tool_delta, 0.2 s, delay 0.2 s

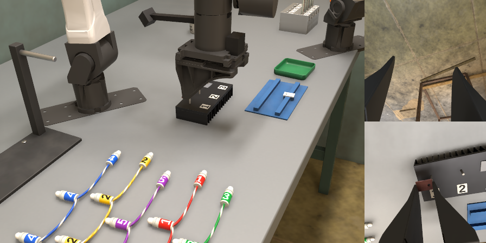R -3 331 642, -2 100 -1, 48 1 88, 19. L 492 260 635, -1 100 -6, 89 3 46, 75. Camera 387, -2 52 85, 100 4 0

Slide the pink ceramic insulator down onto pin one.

R502503505500500498496 L500500500
